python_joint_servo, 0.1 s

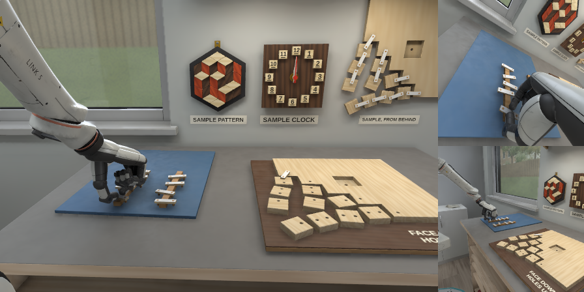R joints 7 2 130 -62 32 75, 554 -122 24, 1 0 -100, 70 -71 0, 0, tips 25 51 155, 26 80 157, 9 61 93, -14 58 83, -30 58 75. Torso joints 524. Base. Camera -145 -185 389, 90 -28 -32, -30 -95 -1
arm.servo_j([0.114, 0.036, 2.263, -1.075, 0.558, 1.305])
arm.gripper.move(0.000)
arm.move_thumb(0.025, 0.051, 0.155)
arm.move_index(0.026, 0.080, 0.157)
arm.move_middle(0.009, 0.061, 0.093)
arm.move_ring(-0.014, 0.058, 0.083)
arm.move_little(-0.030, 0.058, 0.075)
torso.move(0.524)
base.move(0.000, 0.000, 0.000)

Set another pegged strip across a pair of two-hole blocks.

arm.servo_j([0.117, 0.008, 2.243, -1.022, 0.603, 1.228])
arm.move_thumb(0.025, 0.058, 0.152)
arm.move_index(0.027, 0.074, 0.154)
arm.move_middle(0.009, 0.062, 0.090)
arm.move_ring(-0.014, 0.059, 0.080)
arm.move_little(-0.030, 0.059, 0.073)
